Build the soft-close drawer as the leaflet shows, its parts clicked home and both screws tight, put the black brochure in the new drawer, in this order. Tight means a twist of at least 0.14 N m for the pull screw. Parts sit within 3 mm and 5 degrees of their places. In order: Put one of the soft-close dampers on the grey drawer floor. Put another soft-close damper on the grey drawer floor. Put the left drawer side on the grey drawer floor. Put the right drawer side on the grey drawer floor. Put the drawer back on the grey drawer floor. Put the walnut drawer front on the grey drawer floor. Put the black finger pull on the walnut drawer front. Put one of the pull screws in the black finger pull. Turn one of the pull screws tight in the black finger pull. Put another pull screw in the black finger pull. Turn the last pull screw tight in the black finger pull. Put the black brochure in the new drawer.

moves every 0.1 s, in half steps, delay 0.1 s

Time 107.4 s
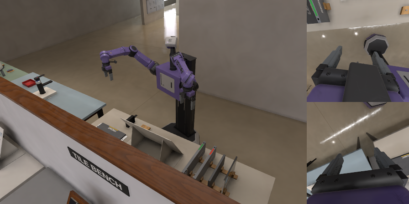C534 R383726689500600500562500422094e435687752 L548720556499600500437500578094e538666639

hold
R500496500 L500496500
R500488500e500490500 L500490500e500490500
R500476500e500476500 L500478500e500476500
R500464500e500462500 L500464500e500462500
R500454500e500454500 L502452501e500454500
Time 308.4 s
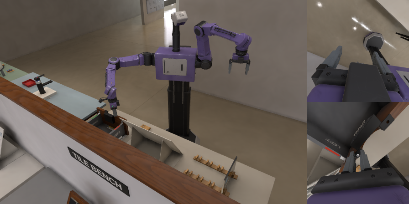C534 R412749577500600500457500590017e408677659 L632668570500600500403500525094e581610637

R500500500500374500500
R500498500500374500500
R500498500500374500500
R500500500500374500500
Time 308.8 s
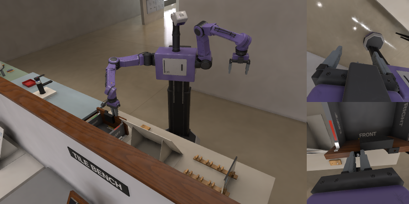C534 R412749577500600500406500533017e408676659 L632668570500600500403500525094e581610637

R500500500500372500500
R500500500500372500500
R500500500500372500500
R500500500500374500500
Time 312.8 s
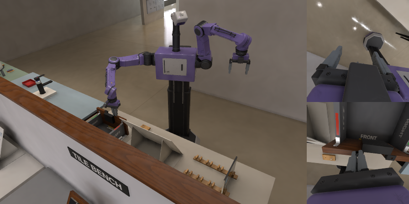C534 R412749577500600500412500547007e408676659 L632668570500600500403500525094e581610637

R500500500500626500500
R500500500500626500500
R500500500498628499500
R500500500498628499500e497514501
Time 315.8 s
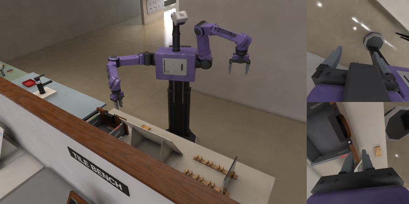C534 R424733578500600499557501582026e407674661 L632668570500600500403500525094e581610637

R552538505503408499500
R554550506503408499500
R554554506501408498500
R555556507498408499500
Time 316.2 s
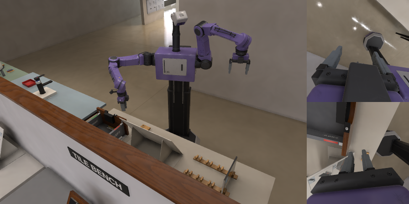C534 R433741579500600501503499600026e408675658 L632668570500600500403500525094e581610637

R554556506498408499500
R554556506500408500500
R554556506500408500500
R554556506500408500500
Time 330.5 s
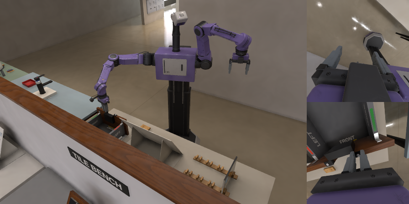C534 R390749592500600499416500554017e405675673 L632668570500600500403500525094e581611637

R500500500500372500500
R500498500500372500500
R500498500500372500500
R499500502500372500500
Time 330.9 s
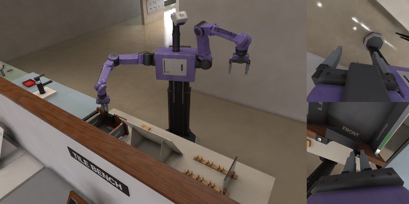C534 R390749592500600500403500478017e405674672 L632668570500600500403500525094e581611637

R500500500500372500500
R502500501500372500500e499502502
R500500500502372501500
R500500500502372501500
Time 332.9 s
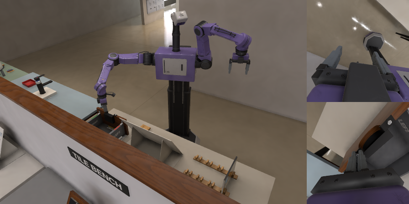C534 R390749592500600500510500401008e405673672 L632668570500600500403500525094e581610637

R501500498500626500500
R501500498498626499500
R501500498498626499500
R501500498498626499500e499508504
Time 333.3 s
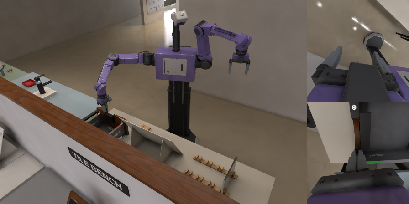C534 R390749592500600500437500423008e405674672 L632668570500600500403500525094e581610637

R501500498500626500500
R501500498500626500500
R501500498500626500500
R501500498500628500500
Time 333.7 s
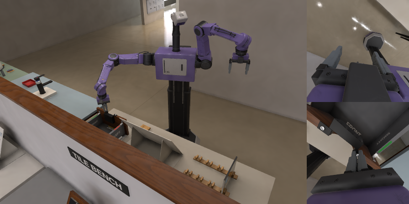C534 R390749592500600500400500490008e405674672 L632668570500600500403500525094e581610637

R501500498498628499500
R501500498497626501500
R501500498499626502500
R501500498500626500500
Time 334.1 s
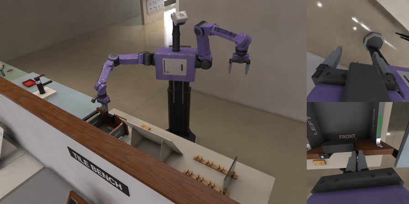C534 R390749592499600499423500564008e405675673 L632668570500600500403500525094e581610637

R501500498500628500500
R499500497498626499500e499510504
R499500497498626499500
R498500499498626499500
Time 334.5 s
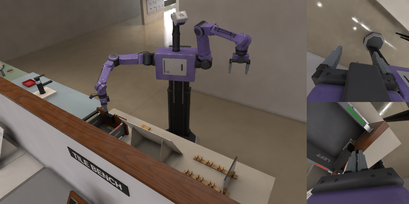C534 R390749592499600500491500600008e405676673 L632668570500600500403500525094e581610637

R498500499500628500500
R500500500500628500500
R500500500500626500500
R500500500498626499500
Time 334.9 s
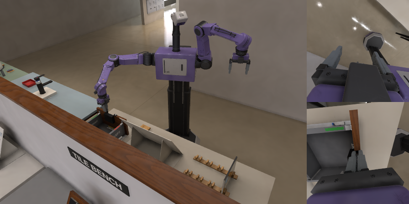C534 R390749592499600500565500576008e405677673 L632668570500600500403500525094e581610637

R500500500498626499500
R500500500500626500500
R500500500500604500500
R500500500500562500500
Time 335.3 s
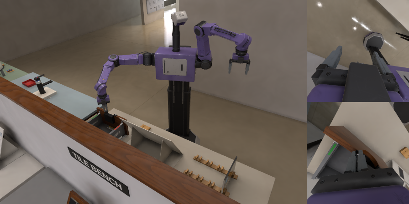C534 R390749592499600500599501511008e405677673 L632668570500600500403500525094e581610637

hold
hold
hold
R500498500500500500510
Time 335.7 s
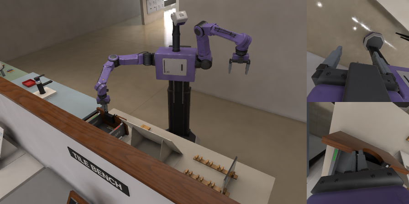C534 R390749592499600500600501500008e405677673 L632668570500600500403500525094e581610637

R500498500500500500509
hold
R500500500
R500500500500492500500
R500502500500456500500
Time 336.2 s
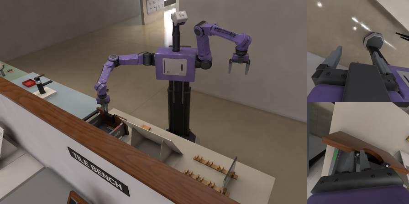C534 R390749592499600500600501500017e405677673 L632668570500600500403500525094e581610637

R500502500500414500500
R500502500500384500500
R500500500500376500500
R500498500500374500500
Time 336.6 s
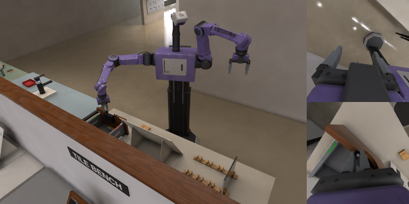C534 R390749592500600499586501550017e405676673 L632668570500600500403500525094e581610637

R502498501502374501500
R502500501502372501500e500502500
R501500498500372500500
R500500500500374500500
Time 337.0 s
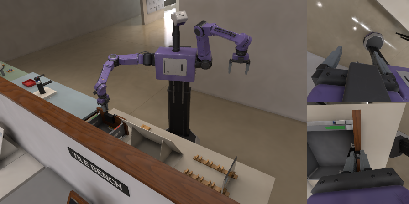C534 R390749592500600500525500597017e405676673 L632668570500600500403500525094e581611637

R500500500500374500500
R500500500499374502500
R500500500499372502500
R500500500500372500500
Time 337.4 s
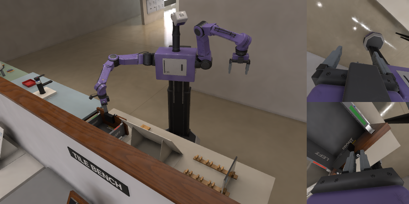C534 R390749592500600500449500586017e405676673 L632668570500600500403500525094e581611637

R500500500500374500500
R500498500500374500500
R500500500500374500500
R500500500500374500500
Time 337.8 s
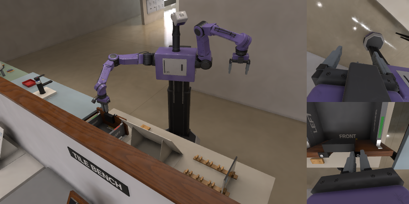C534 R390749592500600499403500524017e405675673 L632668570500600500403500525094e581611637

R500500500500374500500
R500498500500374500500
R501500503502372501500
R500500500500372500500
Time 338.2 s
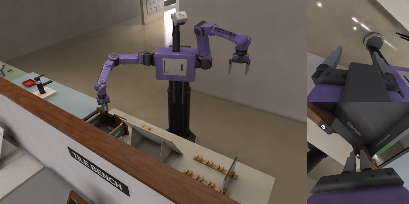C534 R390749592500600500414500448017e405674672 L632668570500600500403500525094e581611637

R500500500500372500500e500500500
R500500500500374500500
R500500500500374500500
R500500500500374500500
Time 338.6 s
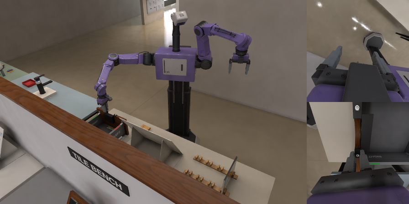C534 R390749592500600500477500403017e405674672 L632668570500600500403500525094e581610637

R500498500500380500500
R500498500499418502500
R502500501500460500500
hold
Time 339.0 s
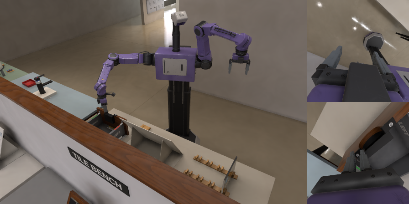C534 R390749592500600499540500408017e405673672 L632668570500600500403500525094e581610637

R500500500502498501500
hold
hold
R500500500500500500483
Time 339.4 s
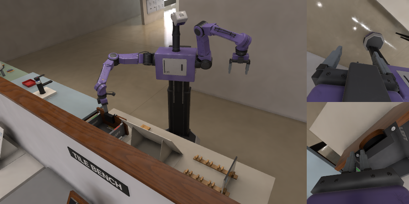C534 R390749592500600500542500409017e405673672 L632668570500600500403500525094e581610637

hold
hold
hold
R500500500500508500500
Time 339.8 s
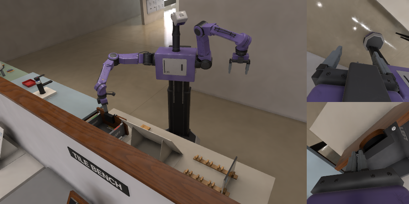C534 R390749592500600500542500409008e405673672 L632668570500600500403500525094e581610637

R500500500498544499500
R500500500498586499500
R500500500498616499500
R500500500500624500500
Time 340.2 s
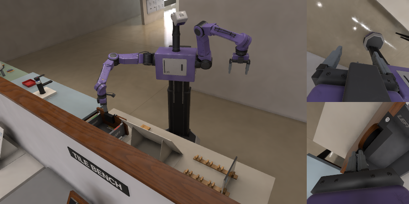C534 R390749592500600500501500400008e405673672 L632668570500600500403500525094e581610637

R501500498500626500500
R501500498500626500500e499512504
R501500498498628499500
R501500498498628499500
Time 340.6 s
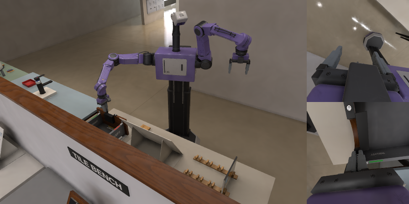C534 R390749592500600500430500429008e405675672 L632668570500600500403500525094e581610637

R501500498498626499500
R501500498500626500500
R501500498500626500500
R501500498500626500500
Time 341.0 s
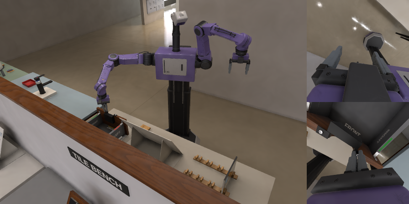C534 R390749592500600500400500500008e405675673 L632668570500600500403500525094e581610637

R501500498500626500500
R501500498500628500500
R501500498500628500500
R501500498499626502500
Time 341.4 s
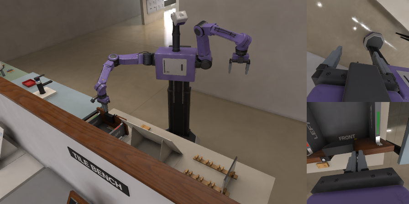C534 R390749592500600500430500571008e405675673 L632668570500600500403500525094e581610637

R499500497499626502500
R498500499498626499500
R498498499498626499500
R498498499500626500500
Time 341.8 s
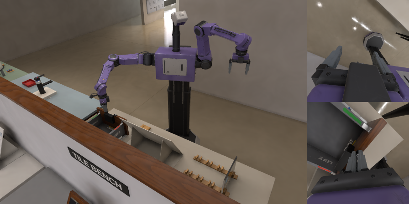C534 R390749592500600499501501600008e405676673 L632668570500600500403500525094e581610637

R500498500500628500500
R500498500500628500500
R500498500500628500500
R500498500500626500500
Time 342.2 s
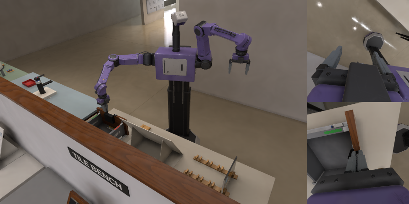C534 R390749592500600500572500569008e405676673 L632668570500600500403500525094e581610637

R500498500500626500500
R500498500500618500500
R500498500500582500500
R500498500500542500500
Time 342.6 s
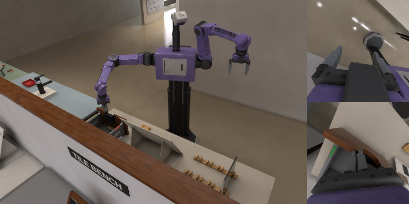C534 R390749592500600500600500506008e405677673 L632668570500600500403500525094e581610637

hold
hold
hold
hold
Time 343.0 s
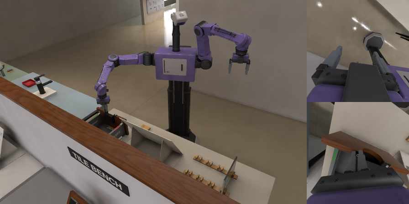C534 R390749592500600500600500500008e405677673 L632668570500600500403500525094e581610637

hold
hold
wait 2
R500496500500500500510
hold
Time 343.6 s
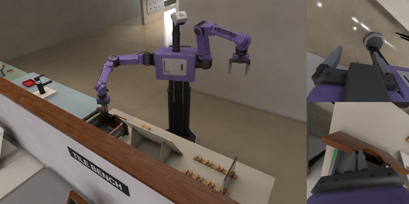C534 R390749592500600500600500500018e405677673 L632668570500600500403500525094e581610637

R500498500
hold
R500502500500476500500e499510504
R500502500500434500500
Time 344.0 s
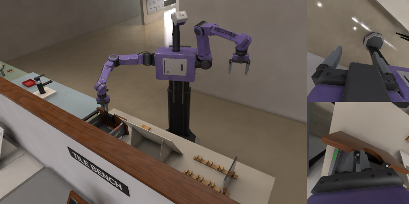C534 R390749592500600500600500503018e405677673 L632668570500600500403500525094e581610637

R499502502500396500500
R500500500500378500500
R502500501500374500500
R502500501500374500500
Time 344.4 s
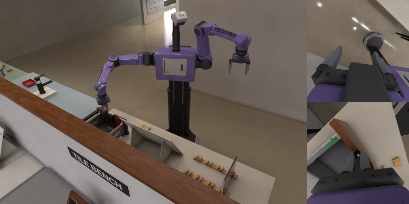C534 R390749592500600500575500566018e405677673 L632668570500600500403500525094e581611637

R500498500500374500500
R500500500499374502500
R500500500499374502500
R500500500500372500500
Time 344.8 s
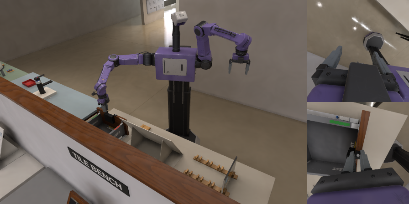C534 R390749592499600499506501600018e405676673 L632668570500600500403500525094e581611637

R500500500502372501500
R500498500500374500500
R500500500500374500500
R500500500500374500500
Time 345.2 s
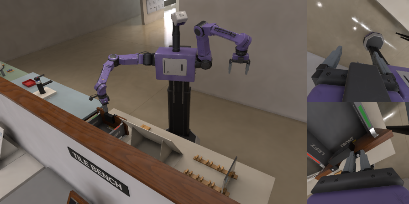C534 R390749592500600500433500574018e405675673 L632668570500600500403500525094e581611637

R500500500500374500500
R500498500500374500500
R500500500500374500500
R500500500500372500500
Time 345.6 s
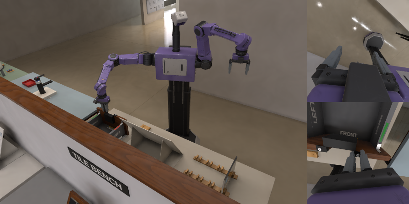C534 R390749592500600500400500505018e405675672 L632668570500600500403500525094e581611637

R500500500500372500500
R500500500500374500500
R500498500500374500500e500500500
R500498500500374500500
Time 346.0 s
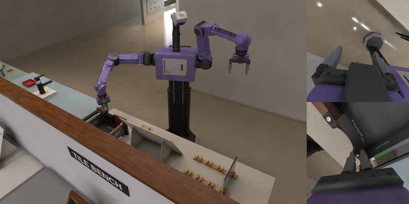C534 R390749592500600500426500432018e405674672 L632668570500600500403500525094e581611637

R501500503500374500500
R502500501500374500500
R500500500500374500500
R500500500500372500500
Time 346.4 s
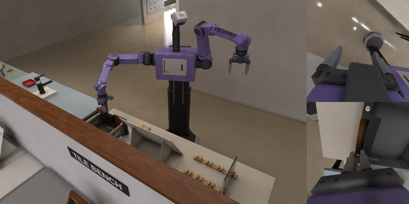C534 R390749592500600500496500400018e405673672 L632668570500600500403500525094e581611637

R500500500499396502500
R500500500499438502500
hold
hold
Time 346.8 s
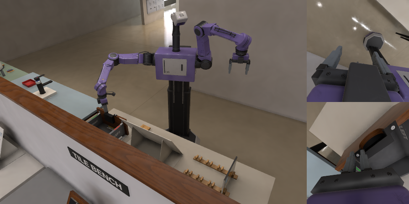C534 R390749592500600499542500409018e405673672 L632668570500600500403500525094e581611637

hold
hold
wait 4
R500500500500500500482
hold
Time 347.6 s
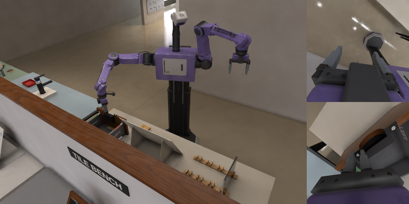C534 R390749592500600499542500409018e405673672 L632668570500600500403500525094e581611637

hold
hold
R500500500500524500500
R500500500501566498500
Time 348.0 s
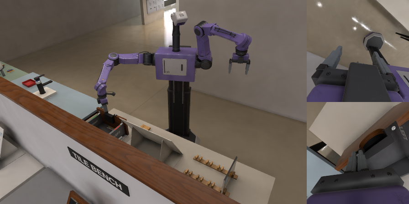C534 R389749592500600499539500408008e405673672 L632668570500600500403500525094e581611637

R500500500501604498500
R501500498500622500500
R501500498500626500500
R501500498500626500500e499512504
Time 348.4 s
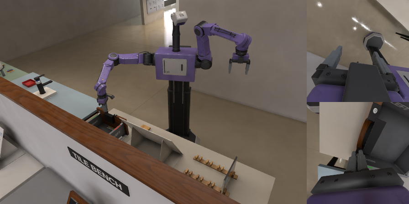C534 R389749592500600500471500404008e405673672 L632668570500600500403500525094e581611637

R501500498500626500500
R501500498500626500500
R501500498498626499500
R501500498497626501500
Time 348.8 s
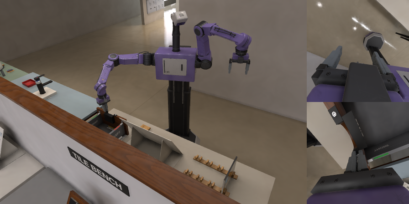C534 R390749592500600500412500453008e405675672 L632668570500600500403500525094e581610637

R501500498497626501500
R499500497500626500500
R499500497500628500500
R499500497500628500500
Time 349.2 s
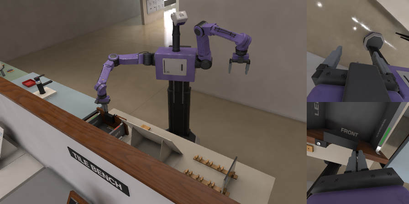C534 R390749592500600500404500529008e405675672 L632668570500600500403500525094e581610637

R499500497497626501500
R499500497497626501500
R499500497498626499500
R499500497500626500500
